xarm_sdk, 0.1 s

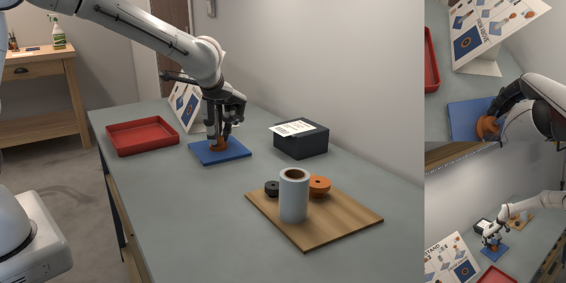R 661 -28 870, -2 2 -100, 88 47 -1, 31, tips 22 41 176, 34 94 178, 9 93 177, -14 61 80, -31 59 73. Base. Camera 88 -764 1271, 55 73 -41, 78 -62 -6
arm.set_servo_cartesian([660.6, -27.9, 870.1, -179.1, -1.4, 117.8])
arm.set_gripper_position(193)
arm.move_thumb(21.8, 41.2, 176.1)
arm.move_index(34.0, 93.7, 177.8)
arm.move_middle(8.7, 93.3, 177.0)
arm.move_ring(-14.3, 61.3, 79.7)
arm.move_little(-31.0, 59.2, 72.6)
base.move(0.0, 0.0, 0.0)

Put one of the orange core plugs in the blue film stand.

arm.set_servo_cartesian([660.4, -27.9, 869.4, -179.1, -1.4, 117.8])
arm.set_gripper_position(230)
arm.move_thumb(21.8, 37.2, 176.1)
arm.move_index(34.0, 97.7, 177.8)
arm.move_middle(8.7, 97.3, 177.0)
arm.move_ring(-14.5, 61.7, 79.3)
arm.move_little(-30.4, 59.1, 72.6)
